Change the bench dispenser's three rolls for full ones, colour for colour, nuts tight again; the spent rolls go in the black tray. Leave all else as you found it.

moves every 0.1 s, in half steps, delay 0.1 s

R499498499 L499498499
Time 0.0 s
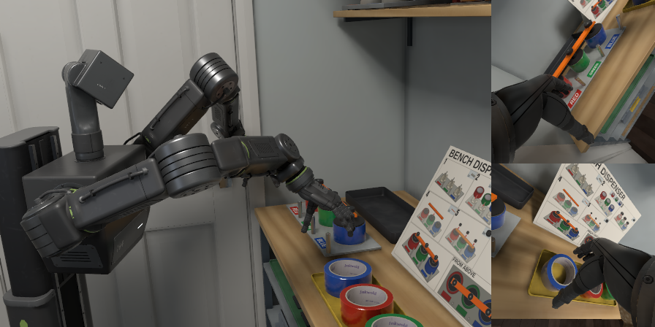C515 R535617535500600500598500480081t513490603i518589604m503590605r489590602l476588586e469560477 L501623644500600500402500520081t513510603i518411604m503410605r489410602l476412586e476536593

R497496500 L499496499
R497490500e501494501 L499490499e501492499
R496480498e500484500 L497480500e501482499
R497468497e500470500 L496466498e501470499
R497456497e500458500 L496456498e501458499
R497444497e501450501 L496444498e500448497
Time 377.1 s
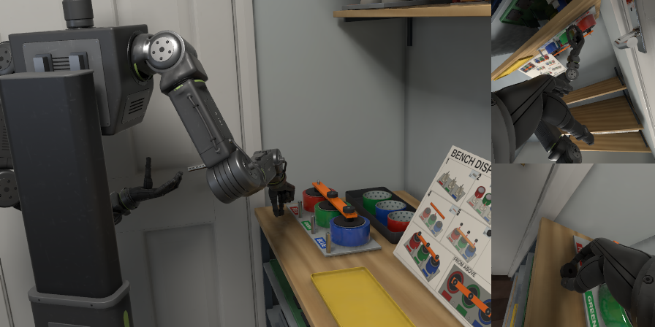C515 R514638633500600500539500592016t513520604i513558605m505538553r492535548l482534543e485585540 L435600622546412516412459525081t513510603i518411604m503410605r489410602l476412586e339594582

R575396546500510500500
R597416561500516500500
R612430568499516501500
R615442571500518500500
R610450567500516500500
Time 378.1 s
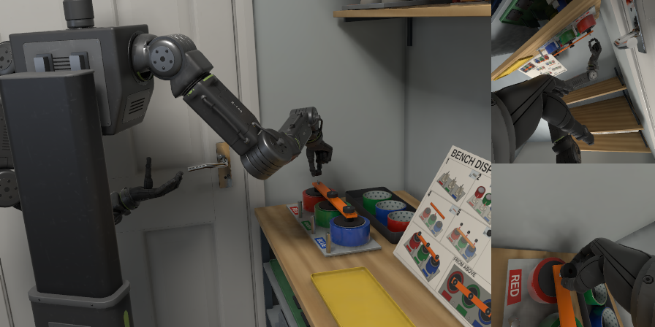C515 R544618651500600499552501585016t513520604i513558605m505538553r492535548l482535543e504579562 L435600623546413516413459525081t513510603i518411604m503410605r489410602l476412586e339594582

hold
hold
hold
hold
hold
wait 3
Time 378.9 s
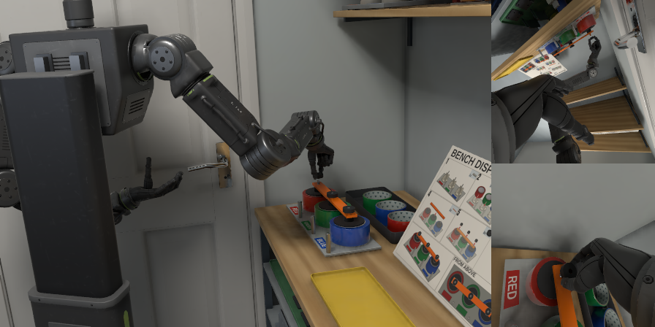C515 R545620652500600500553500585016t513520604i513558605m505538553r492535548l482535543e504580563 L435600622546413516413459525081t513510603i518411604m503410605r489410602l476412586e339594582

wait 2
R497500497
R497504497
R497508497
R497510497
R497512500
R497514500
R497514500
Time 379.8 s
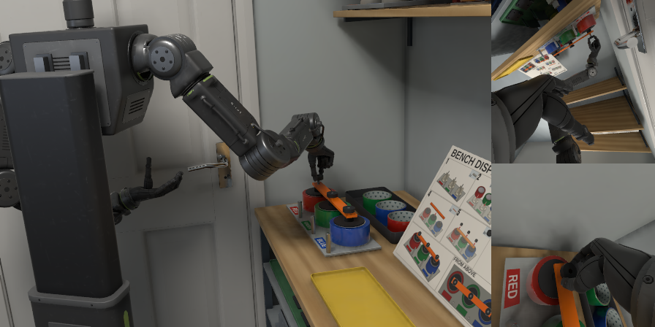C515 R545622651500600500553500585016t513520604i513558605m505538553r492535548l482535543e503580563 L435600622546413516413459525081t513510603i518411604m503410605r489410602l476412586e339594582

hold
R497506497
hold
hold
hold
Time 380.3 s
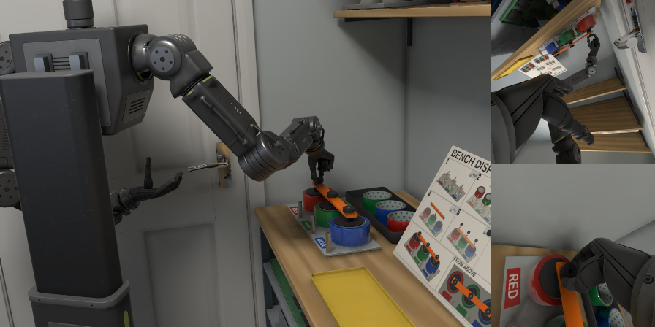C515 R545624652500600500553500585016t513520604i513558605m505538553r492535548l482535543e503580563 L435600622546413516413459525081t513510603i518411604m503410605r489410602l476412586e339594582

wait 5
Rt501510498i501490498
Rt500502500i500497500
Rt500499500i500501500
Rt500499500i500501500
R497498497t500498500i500501500
Rt500497500i500502500
Rt500494500i500507500m500499502r500500501l500500501
R496498498i500507499m500499506r500500503l500498504
Ri500504499m500498506r500499503l500499503
Rm500499506r500497504l501498503
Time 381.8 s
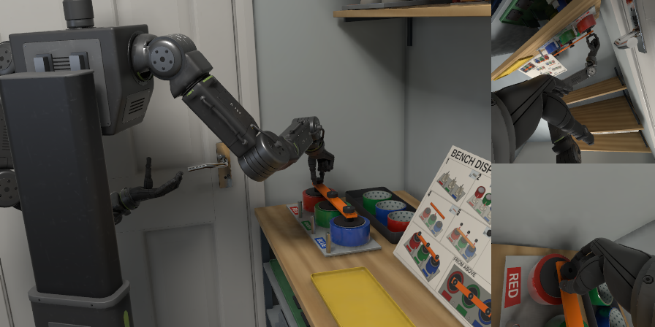C515 R545624651500600500553500585026t513513605i513566606m505537555r492535549l482534544e503580563 L435600622546413516413459525081t513510603i518411604m503410605r489410602l476412586e339594582

R497498497m500500504r500498503l501499504
R496496493m500500503r500499503
R495496488
R495496486m500500501
R495496483r500500501
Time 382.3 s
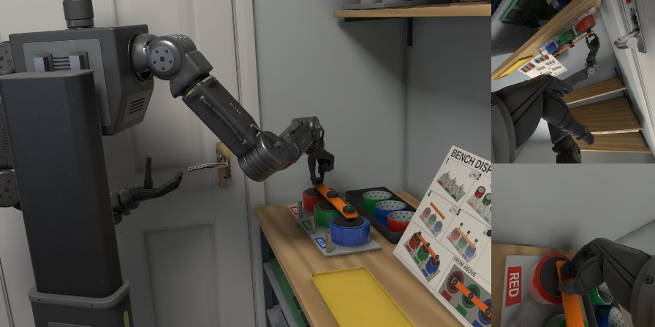C515 R545624651500600500553500585027t513512605i513567605m505536562r492533554l482532549e502580562 L435600622546413516413459525081t513510603i518411604m503410605r489410602l476412586e339594582

R495494483l500500501
R497496481
R497496481i500497501r500501501
R498498480
R499496482i500494500
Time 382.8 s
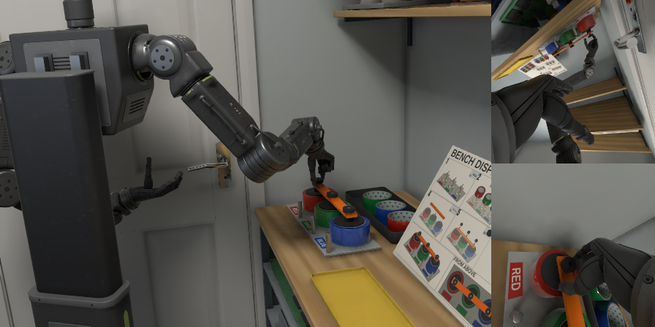C515 R545624648500600500553500585029t513512605i513571605m505536562r492533555l482532550e502580559 L435600623546413516413459525081t513510603i518411604m503410605r489410602l476412586e339594582

R499498482t499500500i500492500
R497498481i500490500
R494498481i501489500
R491498481i501488499
R488498481i502488499
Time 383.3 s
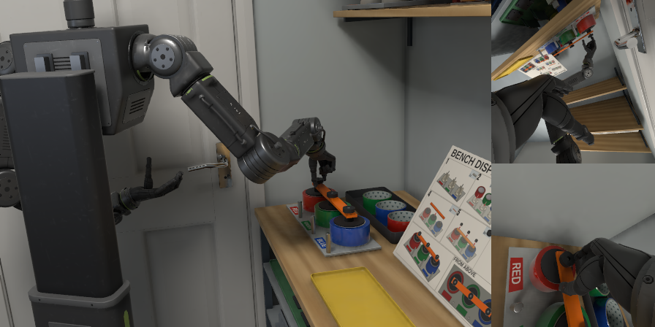C515 R545624645500600500553500585030t512512605i511572606m505536562r492534555l482532550e502580557 L435600623546413516413459525081t513510603i518411604m503410605r489410602l476412586e339594582

R487498482i502487499
R484498488i503489499
R481498491
R480498494i502497500
R482500495i501500500
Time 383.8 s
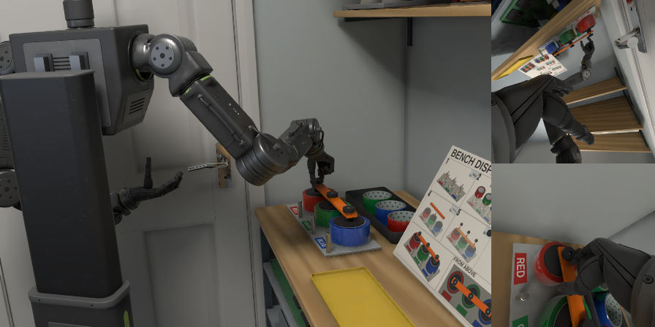C515 R543624642500600500553500585024t512512605i513559604m505536562r492534555l482532550e501580554 L435600622546413516413459525081t513510603i518411604m503410605r489410602l476412586e339594582

R483500494i500505501
R485500498i499507501
R483498502i499507501
R481498506i499506500
R481498509
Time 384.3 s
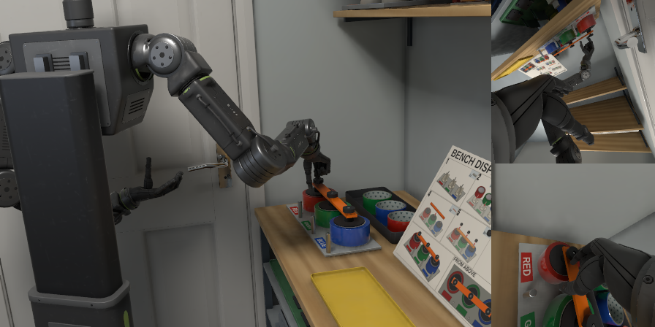C515 R541624641500600500553500585025t512512605i513563605m505536562r492534555l482532550e500580552 L435600622546413516413459525081t513510603i518411604m503410605r489410602l476412586e339594582

R483498511i500506500
R485498514
R491498517i500506500
R494500517i500507500
R495500518
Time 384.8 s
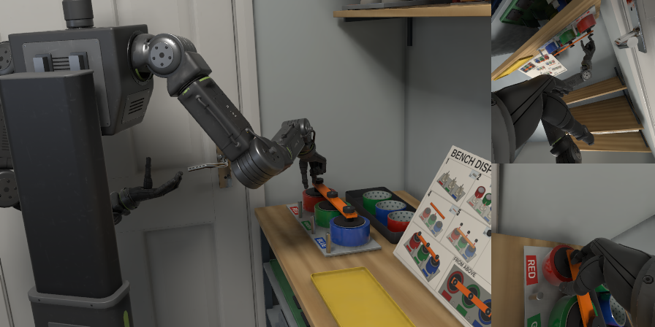C515 R538624643500600500553500585026t512512605i512564605m505536562r492534555l482532550e499581553 L435600622546412516413459525081t513510603i518411604m503410605r489410602l476412586e339594582

R496500520i500508501
R499500520i500509501
R503498519i500510501
R508498517i499511500
R511498515i499511500
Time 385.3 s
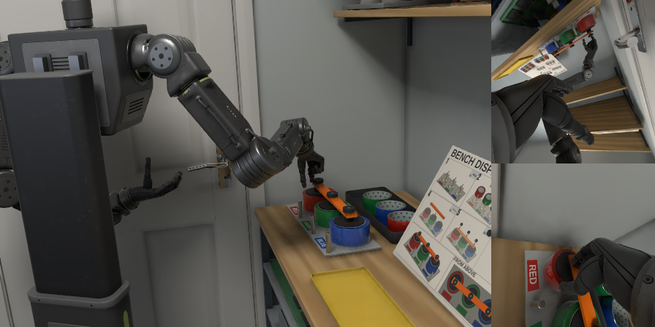C515 R537624646500600500553500585026t512512605i514564606m505536562r492534555l482532550e499582556 L434599622546412516412459525081t513510603i518411604m503410605r489410602l476412586e339594582

R512498513
R515500511i498507499
R517500506
R518498505i497502499
R517498504i497500500
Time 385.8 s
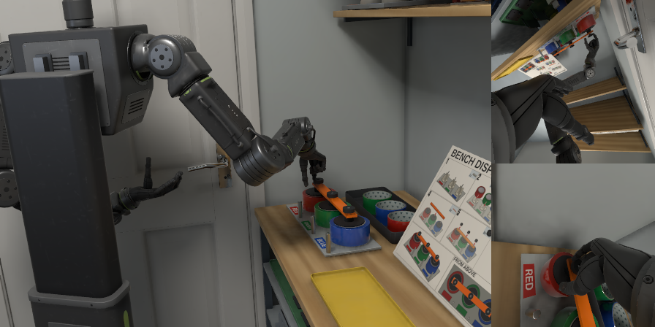C515 R539624649500600500552500585030t512512605i514572605m505536562r492534555l482532550e500582559 L435600622546413516412459525081t513510603i518411604m503410605r489410602l476412586e339594582

R517498501i497498500
R516498496i498496500
R516498494i499495500
R516496491i499494500
R515498489i500493500
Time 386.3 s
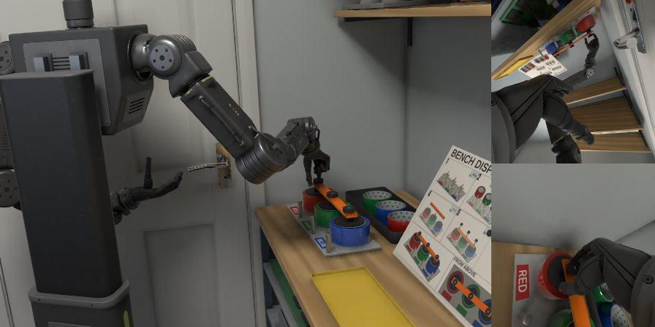C515 R542624649500600500552500585030t512512605i512573605m505536562r492534555l482532550e501581560 L435600623546413516413459525081t513510603i518411604m503410605r489410602l476412586e339594582

R512498486i500492500
R509498483i500491500
R505498482i501491500
R504498480i501490500
R501498480i501489499
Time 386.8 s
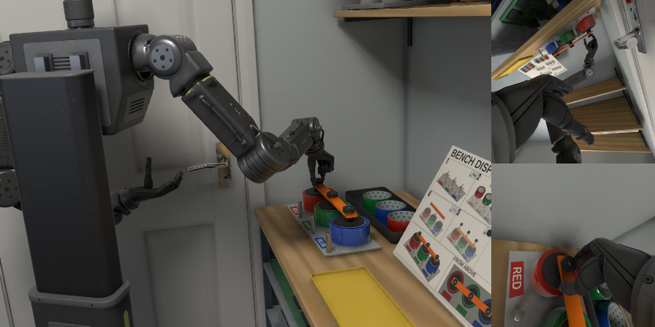C515 R545624648500600500553500585030t512512605i511571605m505536562r492534555l482532550e502580559 L435600623546413516413459525081t513510603i518411604m503410605r489410602l476412586e339594582

R498498480
R492498480i502488499
R491496481i503488499
R487496482
R484496485i503489499
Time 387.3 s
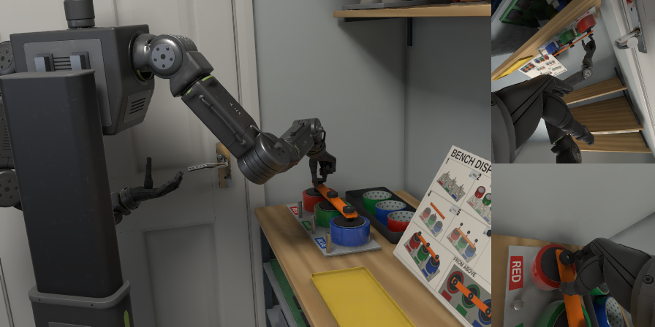C515 R545624644500600500553500585028t512512605i511568605m505536562r492534555l482532550e502580556 L435600622546413516413459525081t513510603i518411604m503410605r489410602l476412586e339594582

R482498489
R481498491i502496500
R482500492i501500501
R485500492i501503501
R485500495i500505501
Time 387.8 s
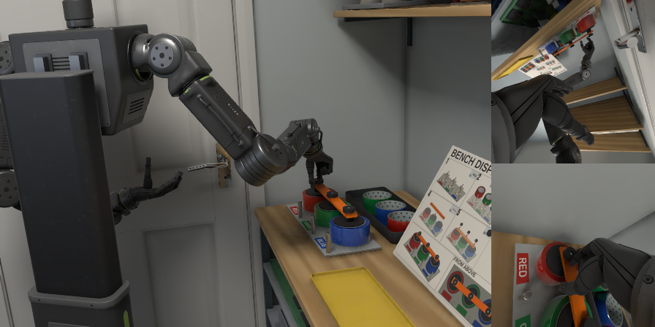C515 R542624642500600500553500585023t512512605i514558604m505536562r492534555l482532550e501580553 L435600622546412516412459525081t513510603i518411604m503410605r489410602l476412586e339594582

R485498498i499506501
R483498502i499506500
R481498506i499506500
R483498508i499506500
R484498509i499506500
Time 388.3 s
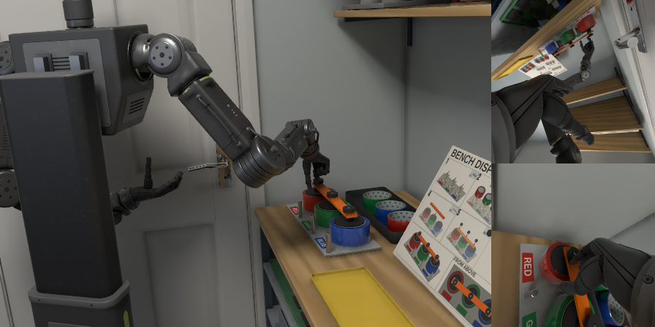C515 R540624641500600500553500585025t512512605i513563605m505536562r492534555l482532550e500581552 L435600622546413516413459525081t513510603i518411604m503410605r489410602l476412586e339594582

R487500512i500506500
R489500515i500507500
R492500518
R495500518i500508500
R496500520
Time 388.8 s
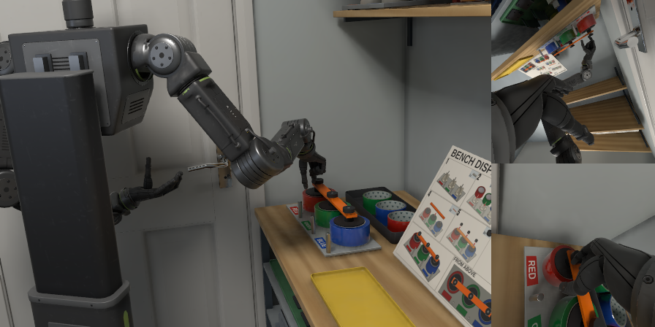C515 R538624643500600500553500585026t512512605i512564605m505536562r492534555l482532550e499582554 L435600622546412516413459525081t513510603i518411604m503410605r489410602l476412586e339594582

R501500518i500509501
R503498519i500510501
R508498517i500511501
R509500516i499511500
R512500513
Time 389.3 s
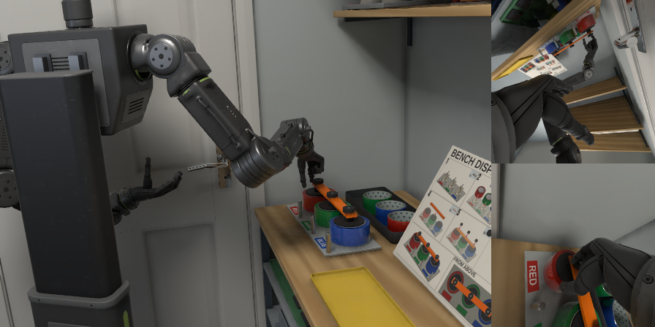C515 R537624647500600500553500585027t512512605i514565606m505536562r492534555l482532550e499582557 L434600622546412516412459525081t513510603i518411604m503410605r489410602l476412586e339594582

R514500509i498507499
R517498506
R517498506i497502499
R517498504i497500499
R517498501i497497500
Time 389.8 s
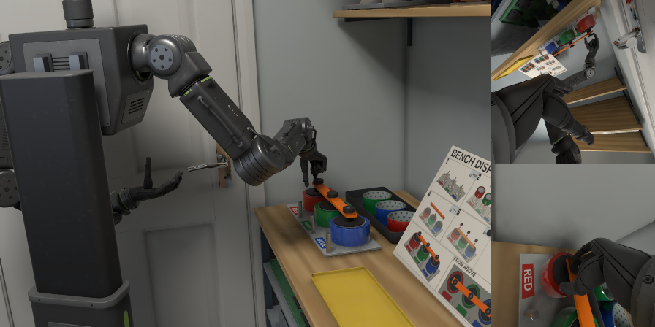C515 R539624649500600500552500585031t512512605i513574605m505536562r492534555l482532550e500582559 L435600622546413516412459525081t513510603i518411604m503410605r489410602l476412586e339594582

R517498495i498496500
R517496492i499495500
R516496491i499494500
R515496489i500493500
R512498486i500492500
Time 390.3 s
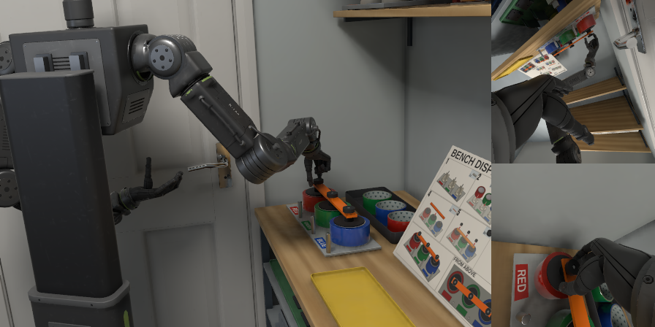C515 R542624649500600500552500585030t512512605i512572605m505536562r492534555l482532550e501581560 L435600623546413516413459525081t513510603i518411604m503410605r489410602l476412586e339594582

R509498483i500492500
R508498482i500491500
R504498480i500490500
R501498480i501489500
R497498479i502488499
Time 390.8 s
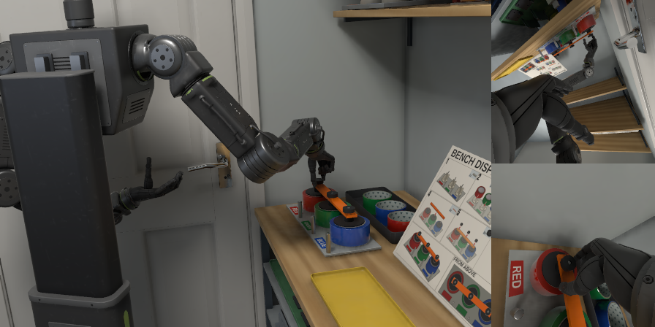C515 R545624647500600500553500585030t512512605i511571605m505536562r492534555l482532550e502580559 L435600623546413516413459525081t513510603i518411604m503410605r489410602l476412586e339594582

R494498479
R491498481i503488499
R487498482i503488499
R484496485
R481498488
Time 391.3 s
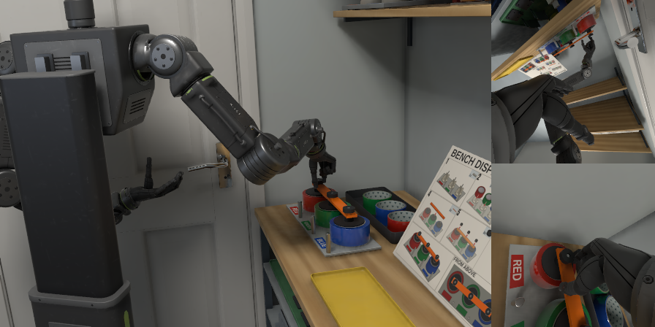C515 R545624643500600500553500585027t512512605i511566605m505536562r492534555l482532550e502580555 L435600622546413516413459525081t513510603i518411604m503410605r489410602l476412586e339594582

R482498489
R483500491i502500501
R485500495i501503501
R485500498i499507501
R483498499i498508501
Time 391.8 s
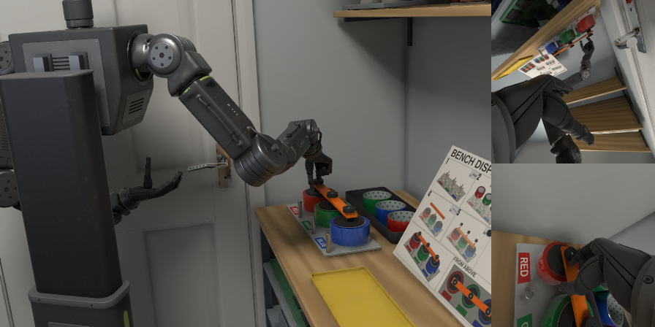C515 R542624642500600500553500585023t512512605i514559605m505536562r492534555l482532550e500580553 L435600622546413516412459525081t513510603i518411604m503410605r489410602l476412586e339594582

R482498501i498508500
R481498503i499508500
R483498508i500507500
R485498511
R488500514i501506500
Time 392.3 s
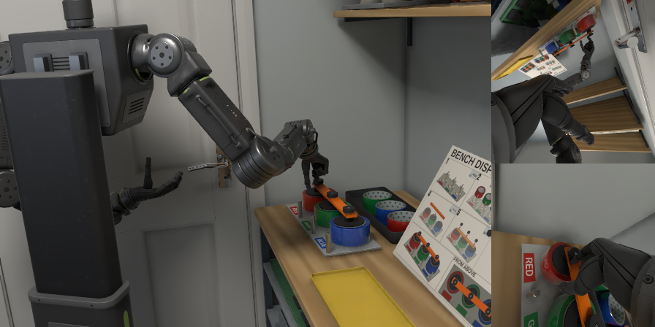C515 R539624642500600500553500585026t512512605i512565605m505536562r492534555l482532550e499581552 L435599622546412516413459525081t513510603i518411604m503410605r489410602l476412586e339594582

R491500517i501506500
R492500518i501507500
R494500520
R496500520i500509501
R501500518
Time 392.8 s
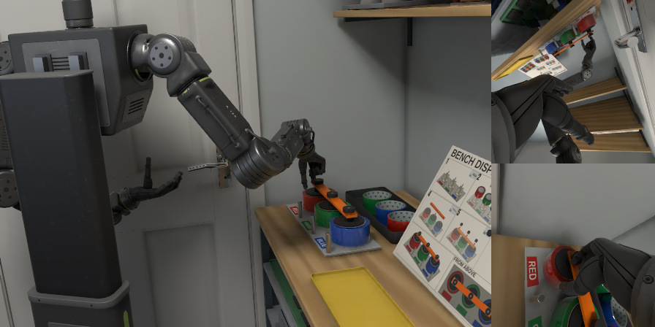C515 R537624644500600500553500585026t512512605i513563605m505536562r492534555l482532550e499582554 L435599622546412516412459525081t513510603i518411604m503410605r489410602l476412586e339594582

R503498519i499510500
R508498517i499511500
R509498516
R514498512i498509500
R515500511
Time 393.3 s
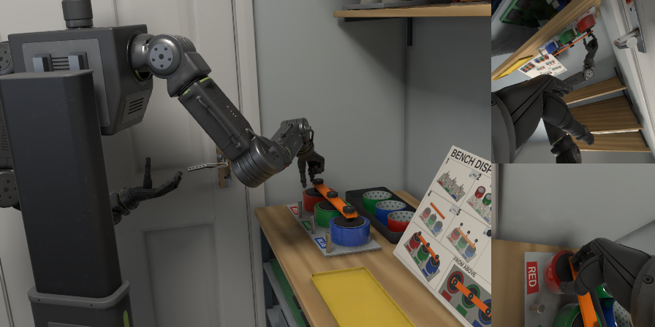C515 R537624647500600500553500585028t512512605i514569606m505536562r492534555l482532550e499582557 L434600622546412516412459525081t513510603i518411604m503410605r489410602l476412586e339594582

R515498508i497504499
R517498506i497502499
R517498501i497500499
R517498498i498498499
R517498495i498496500
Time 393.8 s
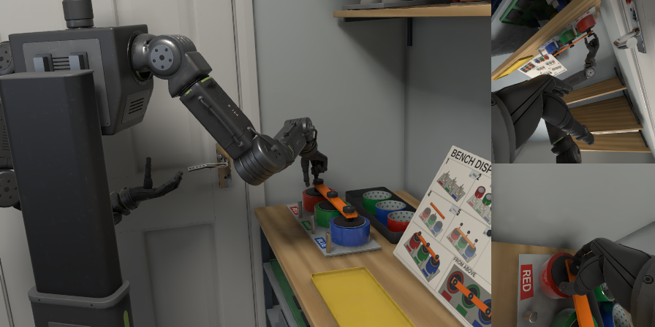C515 R540624649500600500552500585031t512512605i512573605m505536562r492534555l482532550e500582560 L435600623546413516413459525081t513510603i518411604m503410605r489410602l476412586e339594582

R517498495i499495500
R516496491i499494500
R515498486i500493500
R513498485i500492500
R511498485i500491500
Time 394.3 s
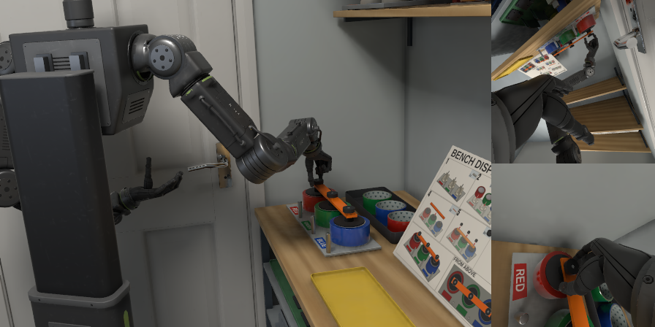C515 R543624649500600500553500585030t512512605i512572605m505536562r492534555l482532550e502581560 L435600623546413516413459525081t513510603i518411604m503410605r489410602l476412586e339594582

R506498483i500490500
R502498482i501490500
R498498480i501489500
R495498480i502489500
R492498480i502488500
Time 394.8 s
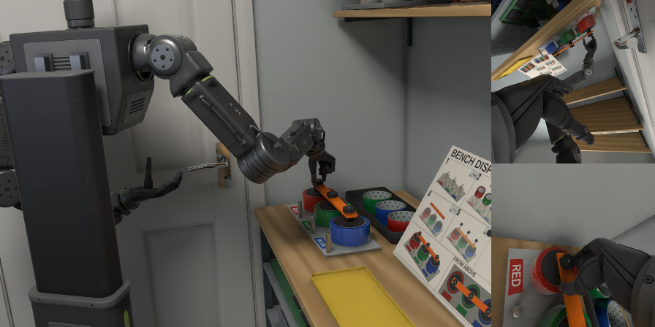C515 R545625646500600500553500585029t512512605i511571605m505536562r492534555l482532550e502580558 L435600623546413516413459525081t513510603i518411604m503410605r489410602l476412586e339594582

R491498481i503488499
R487498482i503488499
R484498485i503489499
R482498487
R482498489
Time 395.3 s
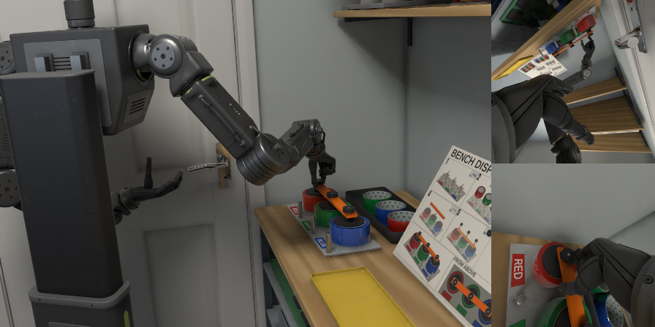C515 R545624643500600500553500585025t512512605i512562605m505536562r492534555l482532550e501580555 L435600622546413516413459525081t513510603i518411604m503410605r489410602l476412586e339594582

R482498492i502499500
R483498496i501503500
R485500498i499507501
R483500499i498508501
R482498501i498507501
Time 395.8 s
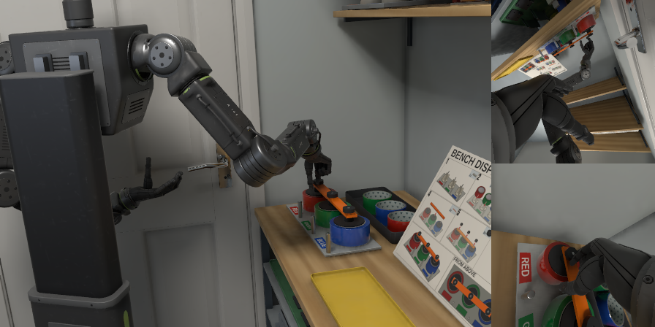C515 R541624642500600500553500585024t512512605i514560605m505536562r492534555l482532550e500580553 L435600622546413516413459525081t513510603i518411604m503410605r489410602l476412586e339594582

R481498503i499507500
R484498509i500506500
R487500512i500506500
R488500514
R489500515i501507500
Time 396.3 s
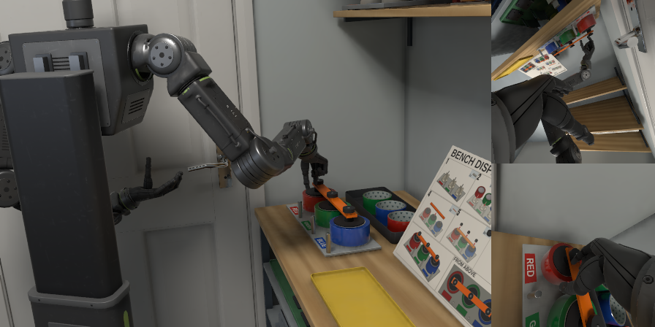C515 R539624642500600500553500585026t512512605i512564605m505536562r492534555l482532550e499581553 L435599622546412516413459525081t513510603i518411604m503410605r489410602l476412586e339594582

R491500517
R495500518i501508500
R498500518i500509500
R501498518
R502498520i499511501
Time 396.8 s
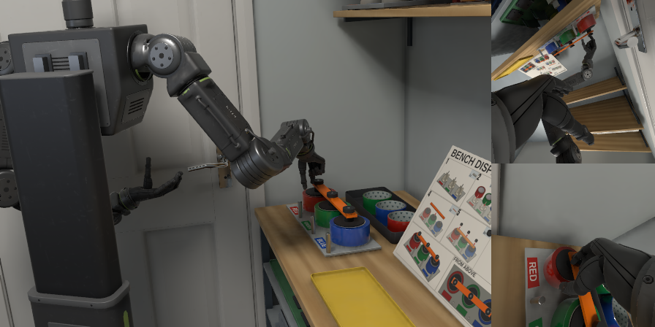C515 R537624645500600500553500585025t512512605i513563605m505536562r492534555l482532550e499582555 L435599622546412516412459525081t513510603i518411604m503410605r489410602l476412586e339594582

R506498519
R512498516i498512500
R515498513i498512500
R518498511
R499500499500500500500i497514499
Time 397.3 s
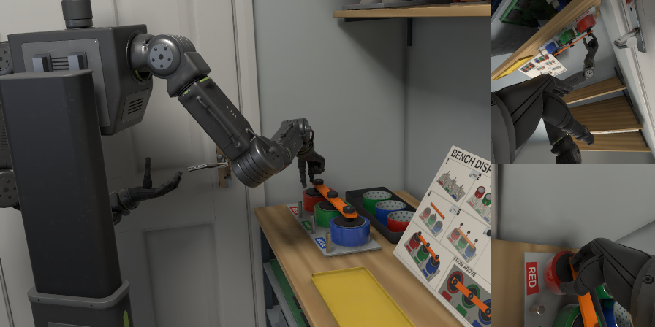C515 R537624648500600500552500585025t512512605i514563606m505536562r492534555l482532550e499582558 L434599622546412516412459525081t513510603i518411604m503410605r489410602l476412586e339594582

hold
Ri496514499
hold
hold
Ri497508499
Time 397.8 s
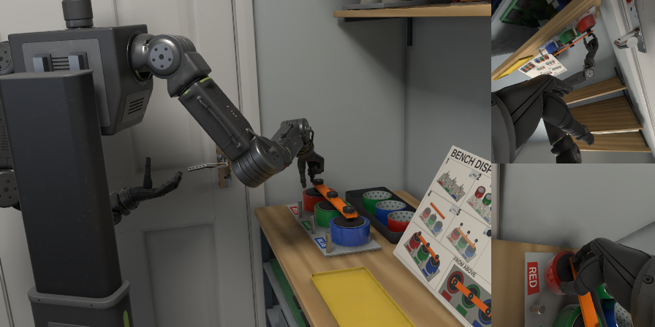C515 R537625647499600500552500585029t512512605i513570606m505536562r492534555l482532550e499582558 L434600622546412516412459525081t513510603i518411604m503410605r489410602l476412586e339594582

R503494500i497507499
R497478506i497506499
R494462511500498500500i497505499
R507460513500484500500i497504499
R519472509500466500500i500496500
R535484506500454500500i502493500
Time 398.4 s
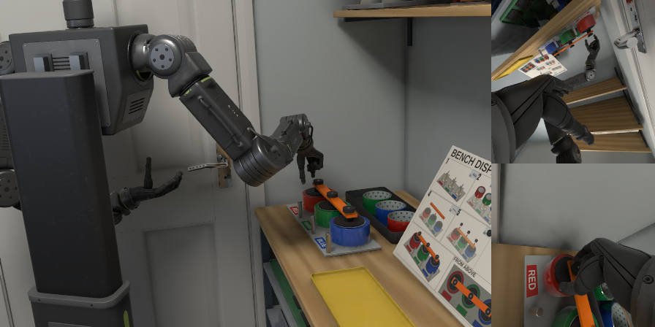C515 R537621649499600500551501586031t512512605i510575605m505536562r492534555l482532550e500581558 L435600622546413516413459525081t513510603i518411604m503410605r489410602l476412586e339594582

R541492503500452500500i502493501
R540496502503456500500i502495500
R533498500503464500500
R524502500501474499500
R516504499501484499500
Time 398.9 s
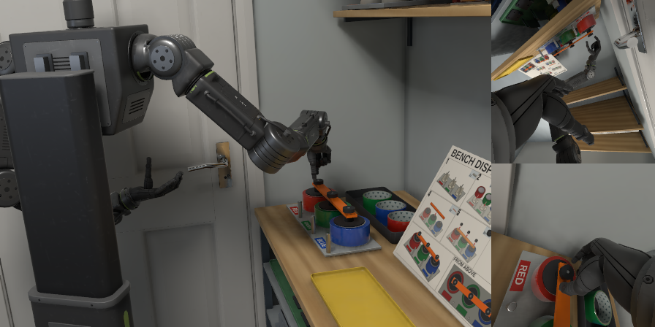C515 R544620650499600500524501597027t512512605i513567605m505536562r492534555l482532550e509574560 L435600622546413516413459525081t513510603i518411604m503410605r489410602l476412586e339594582

hold
R501502499500496500500
hold
hold
hold
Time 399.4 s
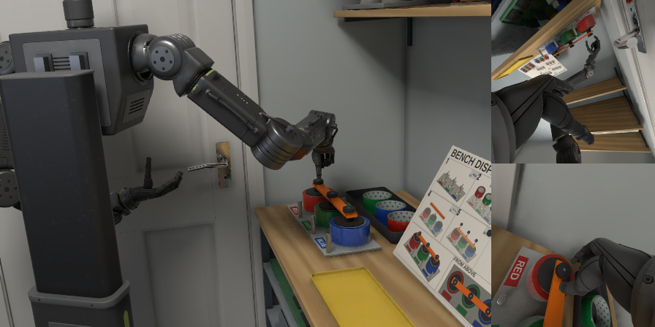C515 R546620650500600500517500599027t512512605i513566605m505536562r492534555l482532550e510573561 L435600622546413516413459525081t513510603i518411604m503410605r489410602l476412586e339594582

hold
hold
R497498500
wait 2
R494508508t500502500i500498500
R492518512501500499500t501508499i501492499r500500499l500501499
R492524512t500501500i500499500r499500500l500501500
R493524507t501509499i501492499r500500499l500500499
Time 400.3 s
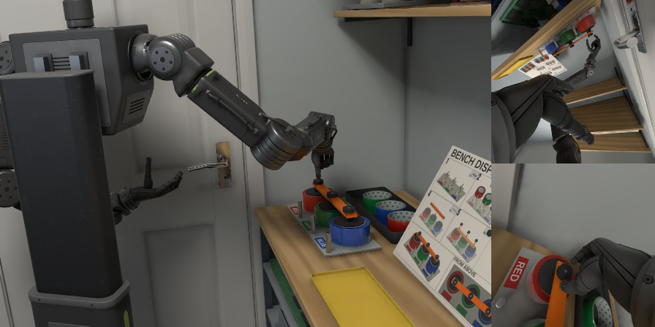C515 R545622651500600500517500599021t513516604i513562605m505536562r492534555l482533550e510573562 L435600622546413516413459525081t513510603i518411604m503410605r489410602l476412586e339594582

Rt500498501i500503501r500500501l500500501
Rt500498500
R499502499i499505501
R499500499t500503500i499497500
Rt500510500i500491500
